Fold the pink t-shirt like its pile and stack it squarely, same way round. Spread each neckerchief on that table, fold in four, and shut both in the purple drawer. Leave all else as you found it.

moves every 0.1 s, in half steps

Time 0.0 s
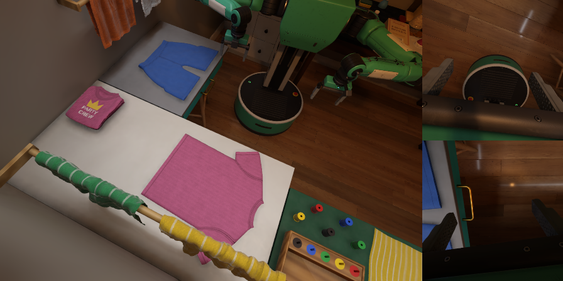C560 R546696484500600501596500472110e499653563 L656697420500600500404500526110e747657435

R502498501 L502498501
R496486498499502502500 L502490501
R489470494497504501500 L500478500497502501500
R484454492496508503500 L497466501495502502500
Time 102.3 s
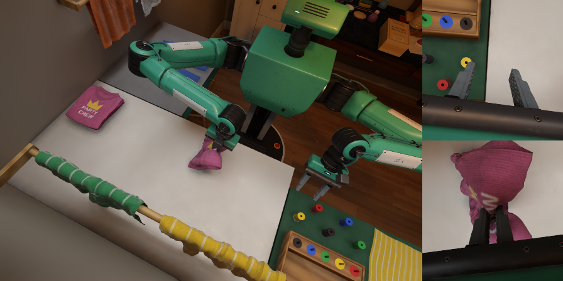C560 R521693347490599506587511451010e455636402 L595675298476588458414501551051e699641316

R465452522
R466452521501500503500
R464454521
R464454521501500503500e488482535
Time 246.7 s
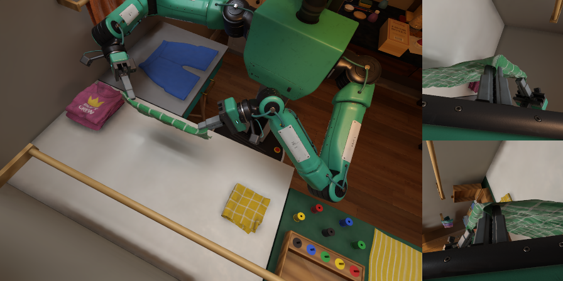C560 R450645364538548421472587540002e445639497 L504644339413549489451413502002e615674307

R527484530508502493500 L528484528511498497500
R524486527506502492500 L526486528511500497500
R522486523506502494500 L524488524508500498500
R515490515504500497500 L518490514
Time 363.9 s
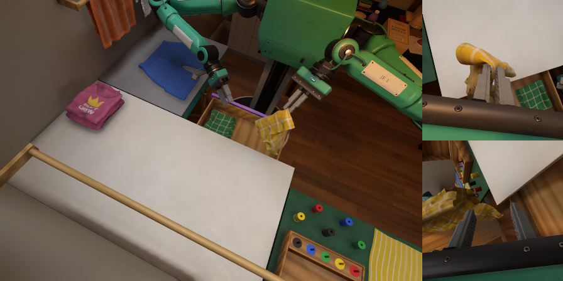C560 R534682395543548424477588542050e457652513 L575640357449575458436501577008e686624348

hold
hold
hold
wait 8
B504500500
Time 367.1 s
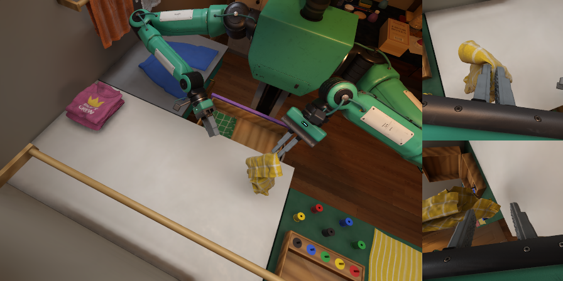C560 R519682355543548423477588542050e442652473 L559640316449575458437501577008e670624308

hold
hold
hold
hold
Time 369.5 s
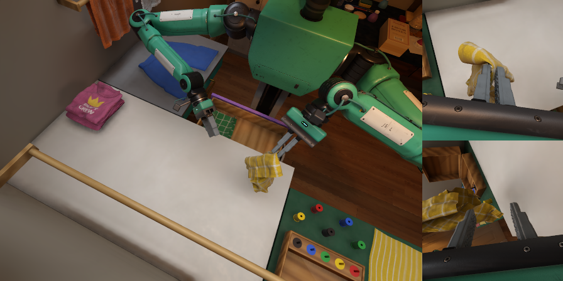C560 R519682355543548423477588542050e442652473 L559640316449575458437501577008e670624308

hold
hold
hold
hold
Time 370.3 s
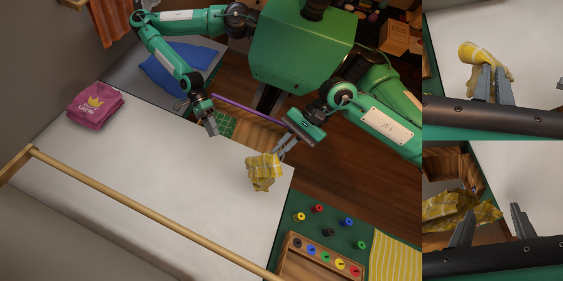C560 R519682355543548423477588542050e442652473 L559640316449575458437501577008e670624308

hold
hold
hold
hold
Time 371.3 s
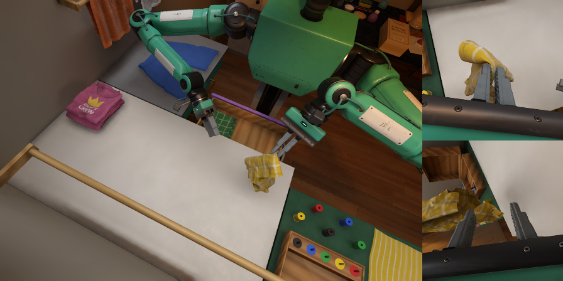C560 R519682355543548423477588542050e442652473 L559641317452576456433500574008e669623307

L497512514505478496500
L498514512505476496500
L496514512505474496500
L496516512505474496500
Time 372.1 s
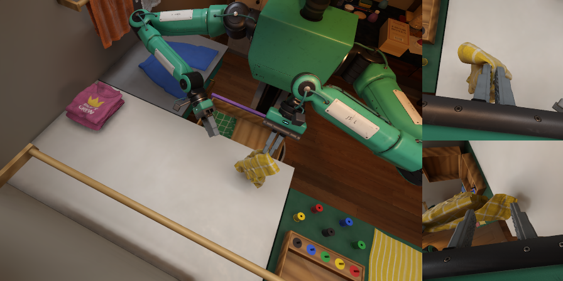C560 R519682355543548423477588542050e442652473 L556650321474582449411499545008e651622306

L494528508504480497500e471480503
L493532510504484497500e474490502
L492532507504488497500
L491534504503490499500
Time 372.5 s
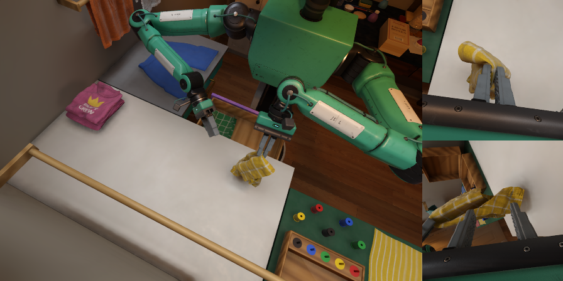C560 R519682355543548423477588542050e442652473 L554657323481584449406500534008e645620306

L489540499503492499500
L486544492503494499500
L479548480502496501500
L475552471502496501500
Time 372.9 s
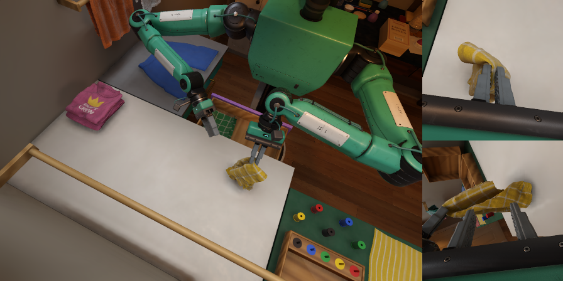C560 R519682355543548423477588542050e442652473 L550666320484585449405500530008e641626306

L471554464e483526502
L469554461500498500500
L470550459
L469548461
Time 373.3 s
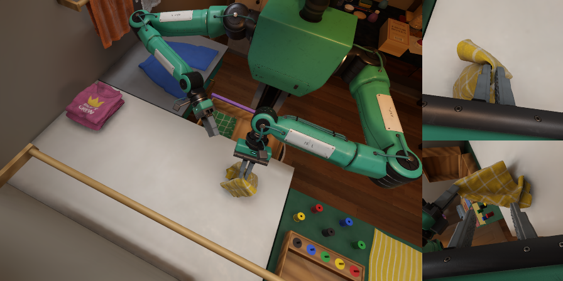C560 R519682355543548423477588542050e442653473 L542680310486585449404501528008e637632307

L467548460
L465548459
L464548456502502501500e481538506
L465546454501504503500
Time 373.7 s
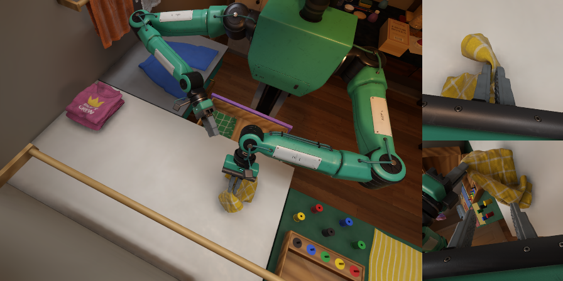C560 R519682355543548423477588542050e442653473 L535689302485585450404501529008e633639308

L465542454499504502500
L465540454499504502500
L466538457499506502500
L470536459
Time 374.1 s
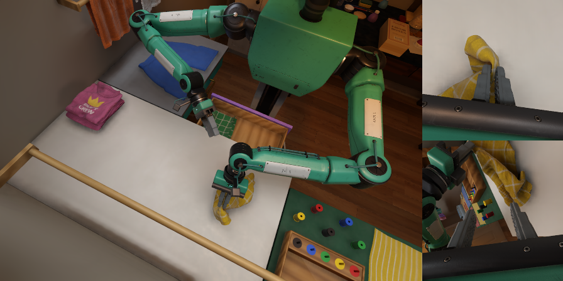C560 R519682355543548423477588542050e442653473 L526700291483585451405500533008e628645309

L473532461500504500500
L475530462500506500500e472512510
L475530466499506502500e476512510
L477526467496506503500e475510509
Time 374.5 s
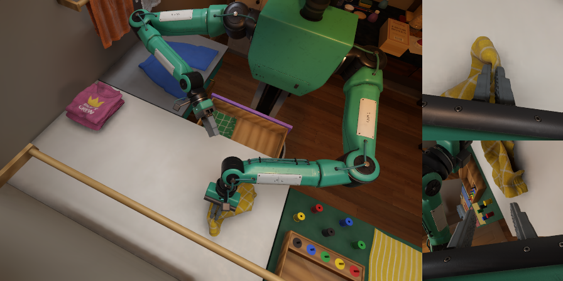C560 R519682355543548423477588542050e442652473 L521706283482585451406500535008e623648311

L478526468497506501500e476514510
L480522469499506502500
L483520473499506502500
L484518475
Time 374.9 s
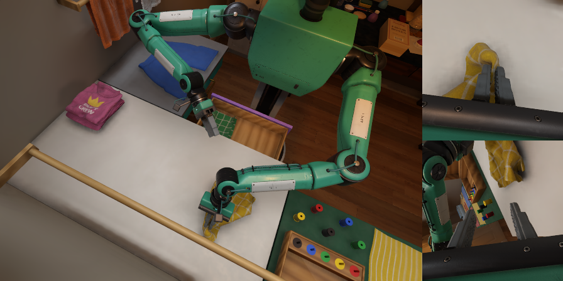C560 R519682355543548423477588542050e442652473 L516713275479585451408500540008e619651313

L485516476497504501500
L486514479499506502500
L493508487499504502500
hold
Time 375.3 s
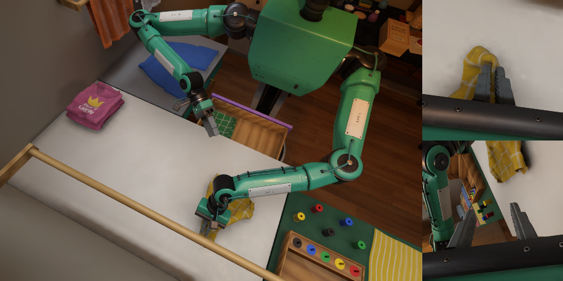C560 R519682355543548423477588542050e442652473 L513716271477584451409500542008e616653315

hold
hold
hold
R505502498503498504490 L502498501500500500532
R507506495504496509500
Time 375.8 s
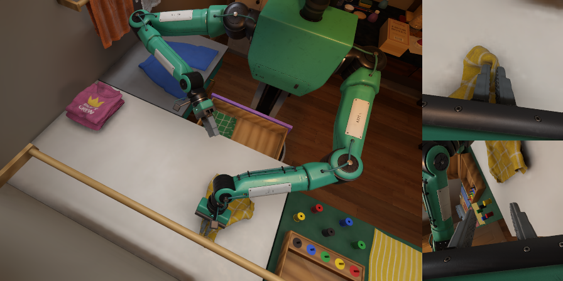C560 R519683355543548424476588542050e442652472 L513716272477584451409500542009e616653315

R508510493503496511500
R508510493505496512500 L504496502
R509510491507496513500
R509510491507496513500 L504494502
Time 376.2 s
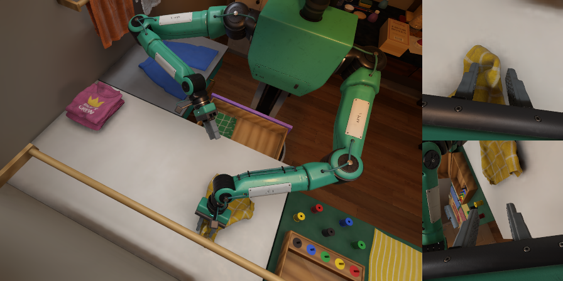C560 R520685353541555427467583545040e442654466 L513715272477584451409500542040e616653315

R509512491507494513500 L504492505
R509512491506494514500 L504490505
R510514490507496517500 L506482506
R510514490507496517500 L509472509
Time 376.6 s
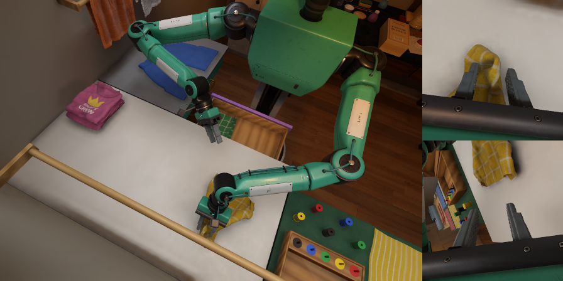C560 R522688351537563432456577547040e442657459 L513713272477584451409500542040e617652314

R510514490508494515500 L512464516e511480492
R510514490509494516500 L514460516e514478491
R510514490508494518500 L518462517502498501500e514484491
R510516490508492518500 L525470518504496502500e516488491
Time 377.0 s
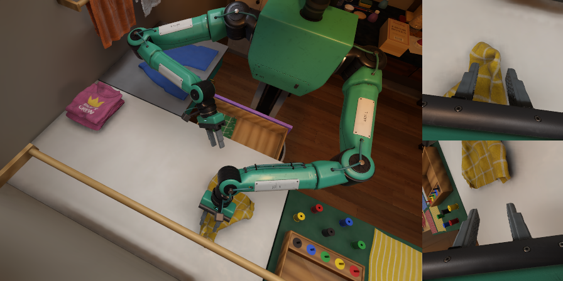C560 R523692348533570437447569549040e443658449 L516707275477584451409500542040e620647312

R511514488508492518500 L535472519508492502500
R513516489508494518500 L547472518514488503500
R511516488508494518500 L558474519520482504500
R511514488508494518500e509496448 L567476520524478506500
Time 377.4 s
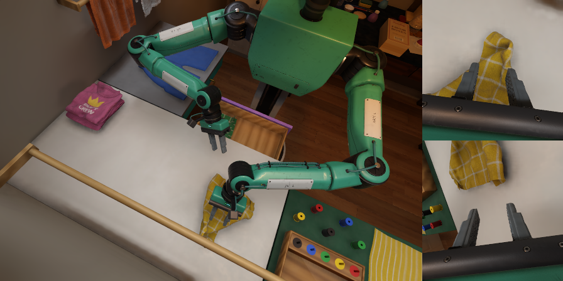C560 R526696345525579444434556550040e445659439 L525700280479588458406494533040e629645309

R510514490508494518500 L571480520525478504500
R510516490510494519500 L571484520525478504500
R511516488510492519500 L566488521523478503500e551498493
R511514488508492518500 L561492521521480500500
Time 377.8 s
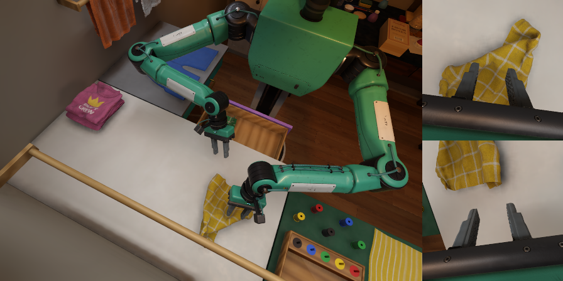C560 R528700342516586451424542549040e447658428 L540697284482594471402486515040e643645307

R510514490507494517500 L553494519519484499500
R509514491507494517500 L548500521517486498500
R507514490507494517500 L545502522515486497500
R510514490508494515500 L542504523514488499500
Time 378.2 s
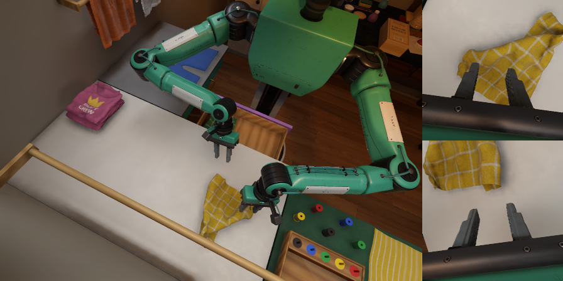C560 R529703340507590457417530547040e451658419 L551697288486597481401486502040e651646307

R509514491508496515500 L541508522513488498500
R509512491508496515500 L539510521513490498500
R507512490506494514500 L535510519513490498500
R506512492507494513500 L534512518513490498500
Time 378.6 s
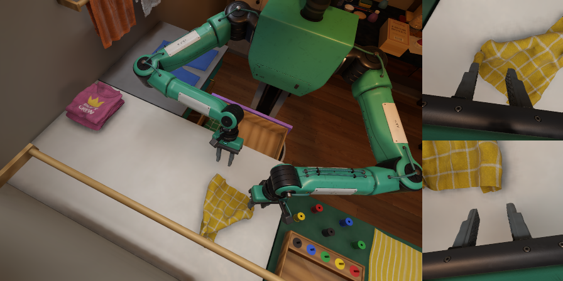C560 R531706338500592462413519546040e455658411 L558698292488599489401487493040e658649307

R506510492507496513500 L531514519511492497500
R507510495505496512500 L529514518510492498500
R507508495503496511500 L525514518510494498500
R506506494504496509500 L521512516507494499500
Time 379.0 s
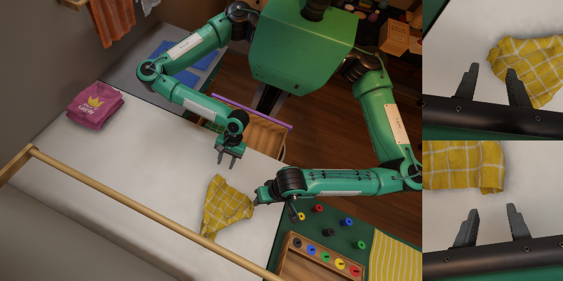C560 R532709336492594466410508543040e459658405 L565702296490599497402489485040e663651308

L513506509
hold
hold
L499498502501500498500
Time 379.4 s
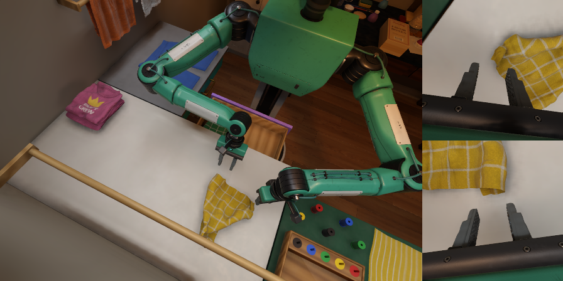C560 R533710335490594467409505542040e460657403 L567703297490599498402490484040e664652309

L499498502
R501504498504498500486 L495506504501504498500e492496498
R502512492511492501500 L489518508499510497500
R503518486518486500500 L484528509500516496500
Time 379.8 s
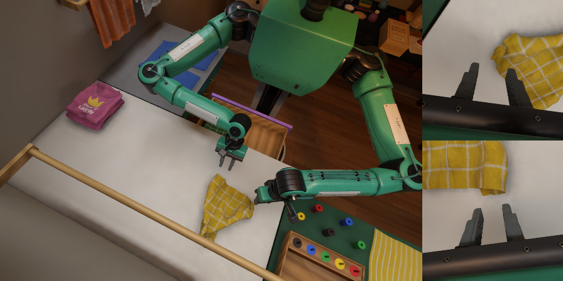C560 R533711334491595471408503540026e461657402 L565705298492600499401491487040e662652308

R502522483521486500500 L481532510501518494500
R501524485521486500500 L481534510500518491500
R500524487519488499500 L485536510499516493500
R499524488517492498500 L489534508500514496500
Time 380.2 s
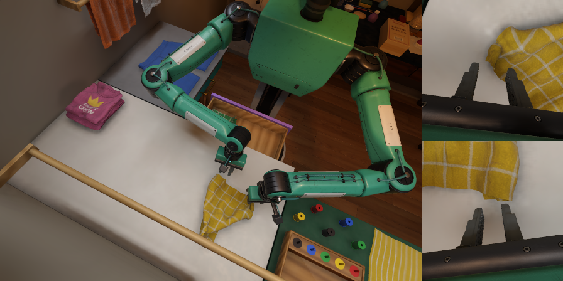C560 R533717330493599485405498530026e465658397 L561713300497600500400497500040e655654308

R501524489514496496500 L495532504500510496500
R500522491509500496500 L497528505499508497500
R498520495506500497500 L498524504499508497500
R497516496506500497500 L499518502
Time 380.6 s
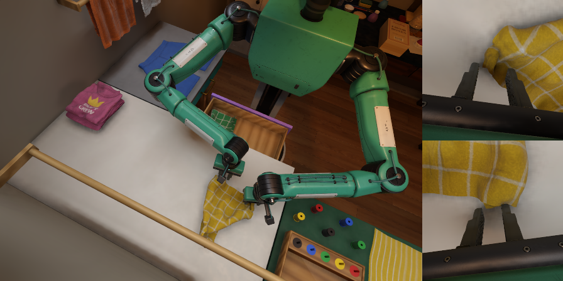C560 R533722328497600493404499528026e467660395 L560720300500600501400500507040e652657309

R497514496 L499516502
R499510497 L501510503500502500500
R502504501500500500500e503496495 L501504503
hold
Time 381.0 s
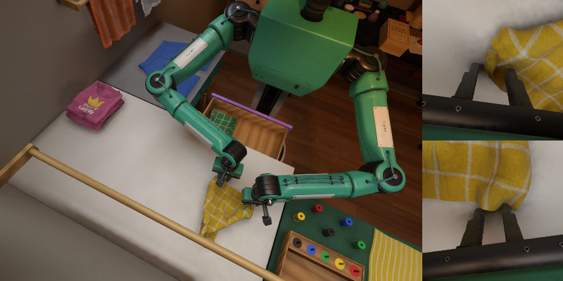C560 R532725328497600495404499528026e468660395 L560723300500600501400500509040e652659310

hold
hold
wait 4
R501490503500498500500 L499498502
R502484505497496501500
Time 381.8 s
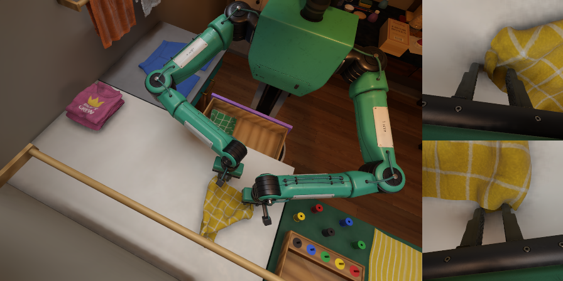C560 R532723328498600495404499528026e468660395 L560723300500600501400500509040e652659310

R502484508496494503500
R505488512496492503500
R507494513497492501500
R509500514497492501500
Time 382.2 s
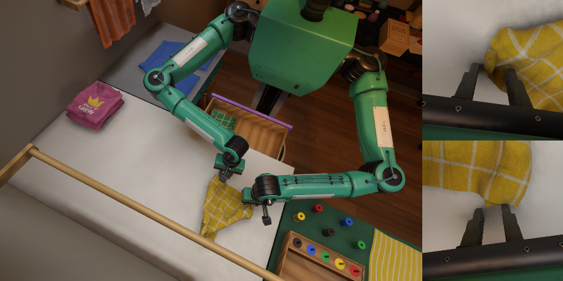C560 R533721329497600492403498523026e466658396 L560723300500600501400500509040e652659310

R508506515499492502500
R509508514499494502500
R506506510
hold
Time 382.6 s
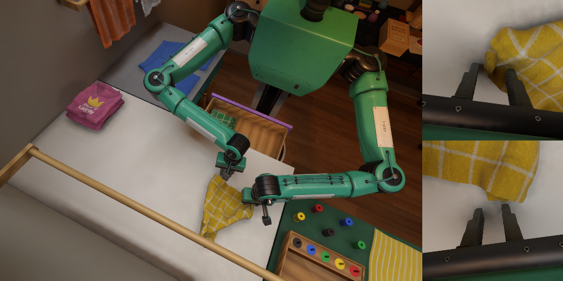C560 R535723332496600491402498519026e466659396 L560723300500600501400500509040e652659310

hold
hold
R501500498497500501500
R500502496496500503500
R498502492496500503500
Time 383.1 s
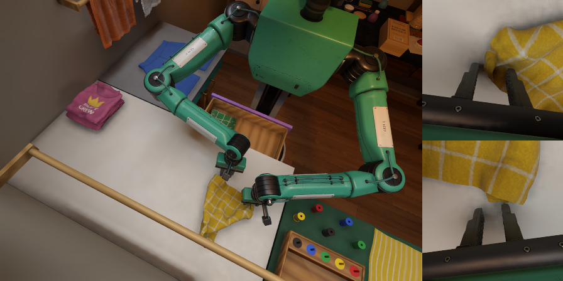C560 R535724331495599490402497519026e466660396 L560723300500600501400500509040e652659310

R496502491
R497502489
R495500488
R495498488
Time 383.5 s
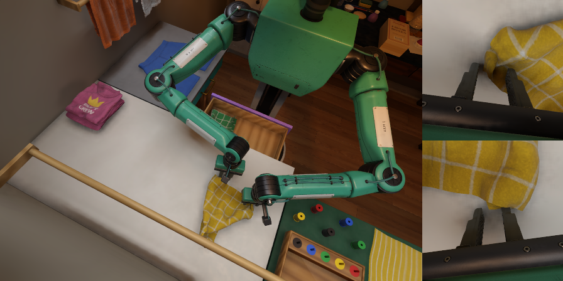C560 R533724328495599489402497519026e467660395 L560723300500600501400500509040e652659310

R495498488
hold
hold
hold
L502498501498500499494
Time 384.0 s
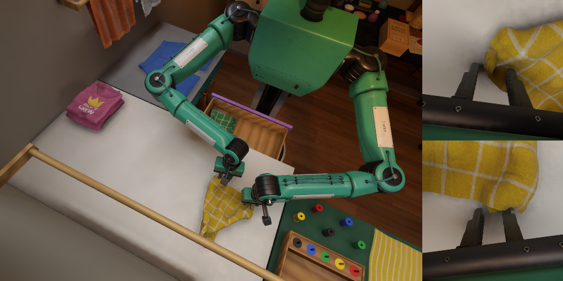C560 R533724327495599489402497519026e467659395 L560723300500600501400500509040e652659310

R500502500 L502500501
R500504500 L501502503500500500500
R499504502 L501504503
R499502502 L499504502
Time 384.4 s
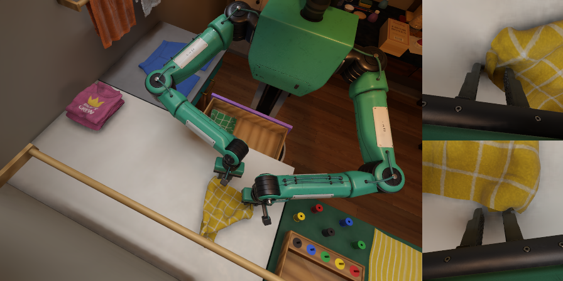C560 R533725327495599489402497519026e468660395 L560723300501600500400500509034e652659310

R500502500 L499504502
R502502501
L502500501
hold
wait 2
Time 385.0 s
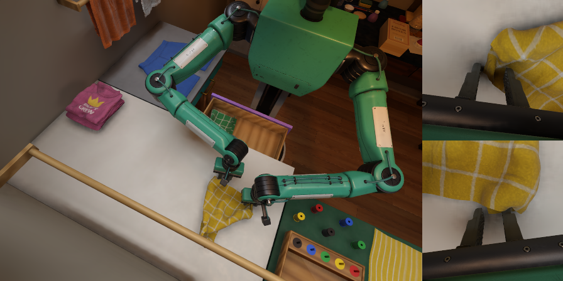C560 R533726327495599489402497519026e468660395 L560724300500600500400500509034e651659310

R501502503500500500494 L502500501500500500490
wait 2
R499502502
L499502502
hold
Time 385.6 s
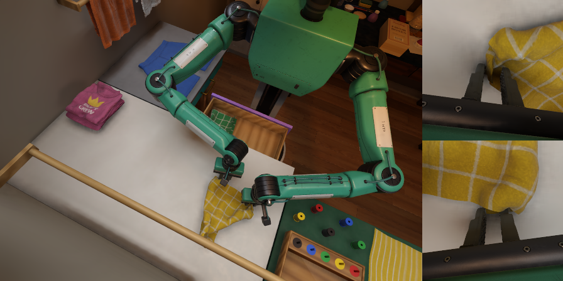C560 R533726327495599489402497519020e468660395 L560724300500600500400500509024e651659310

hold
R499502502500500500490 L501502503500500500490
R499504502500500500490
R499504502499500502494 L502502501500500500497
hold
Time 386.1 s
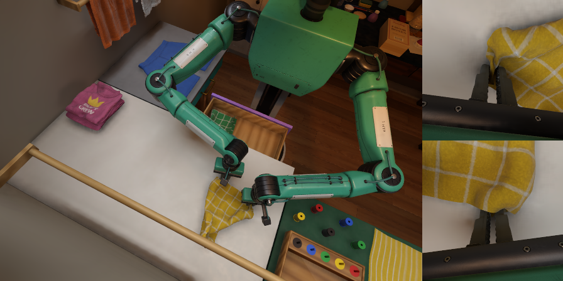C560 R533726327495599489402497519004e468660395 L560724300500600500400500509012e652659310

R497502501502500501508 L502504501
hold
hold
hold
